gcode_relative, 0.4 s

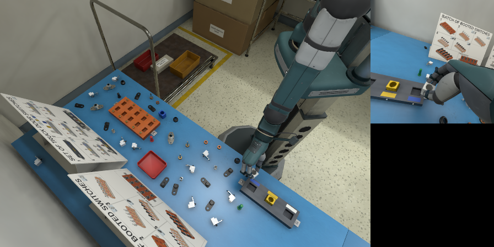R 314 400 101, -17 33 -93, 89 46 0, 18, tips 15 29 124, 23 62 125, 7 62 125. Base. Camera 609 645 870, -7 -53 -85, -99 10 2

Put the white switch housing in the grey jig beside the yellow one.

G91 G1 X-69.6 Y88.4 Z1.2 A-0.3 B-0.3 C12.2 S3.3
